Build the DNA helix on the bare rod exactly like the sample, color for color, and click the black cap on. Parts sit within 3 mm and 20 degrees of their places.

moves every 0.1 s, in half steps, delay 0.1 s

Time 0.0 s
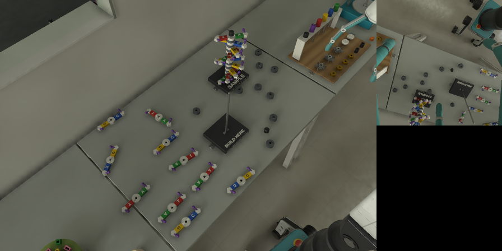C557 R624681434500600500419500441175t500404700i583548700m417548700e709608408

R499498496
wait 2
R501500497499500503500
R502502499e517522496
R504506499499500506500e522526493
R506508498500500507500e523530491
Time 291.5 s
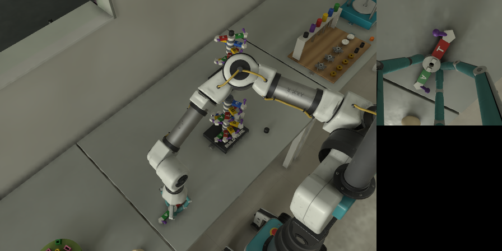C557 R472786347493599492571500430022t500462699i506504699m494504700e529670411

Rt500508500i499498500m500498499
Rt500509500i499496500m501496499
Rt500509499i498494499m501495498
Ri498492499m502493498
Rt500509497i498491498m503491497
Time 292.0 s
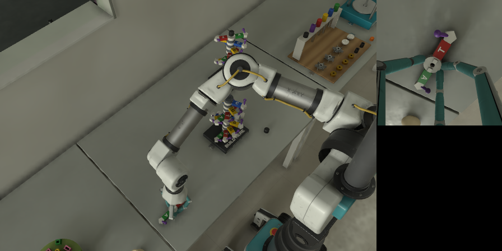C557 R472785347493599493571500430022t500464700i506505700m494505700e529670411

hold
hold
hold
R503480501500494500500
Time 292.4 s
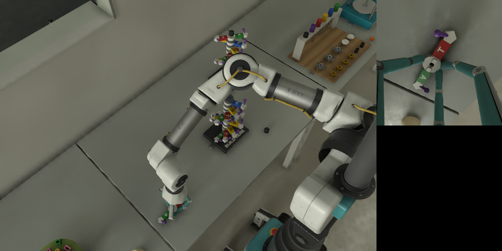C557 R472786347493599493571500430021t500463699i505503700m493503699e529670411

R505458504500486500500
R514426517500470500500
R524402535500458500500
R535388554500444500500
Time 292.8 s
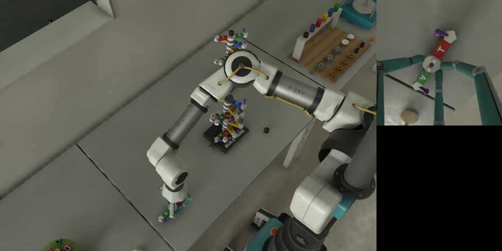C557 R473780348493599492576500435021t500463699i506503700m493503699e531668413

R543384570500436500500
R546390578500430500500
R549398583500428500500
R549408583500428500500
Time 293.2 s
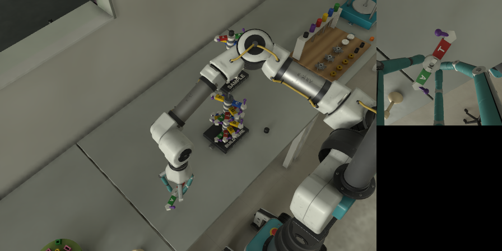C557 R479763358496599490593500463021t500463699i506503700m493503699e541660425

R549412583500428500500
R548418581502428499500
R547420579502428499500
R544424579501428497500
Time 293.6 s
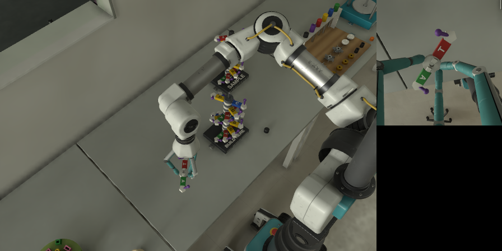C557 R487748372499599489600501502021t500463699i506503700m493503699e553656437

R544428579501428497500e563486542
R545430580502428499500
R545430580500426500500
R545432580500426500500
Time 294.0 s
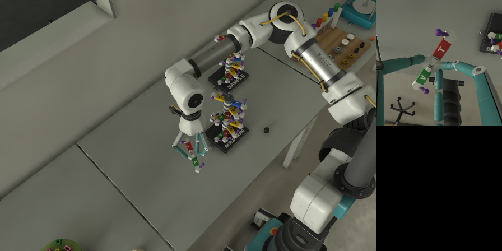C557 R495737385504599490591500541021t500463699i506503700m493503699e563654444

R547434582500428500500
R545436583502428499500
R549436585502428499500
R550438587502428499500e564494526
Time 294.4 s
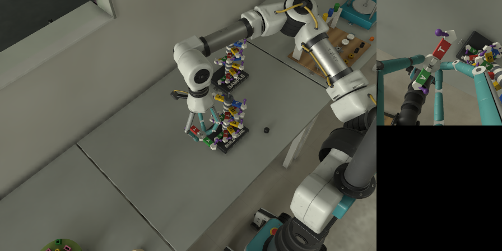C557 R502726399507599492568501573021t500463699i506503700m493503699e574653450

R552440590502428499500e571492526
R557442594502428499500e572492523
R561446599502428499500
R564452604501430497500
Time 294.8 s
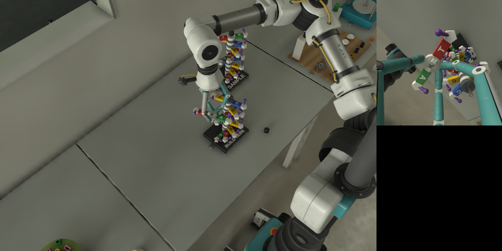C557 R511717414509600496534500594021t500463699i506503700m493503699e585652454

R566462603501434497500
R559476593502444499500
R550488577500456500500
R537498557500470500500
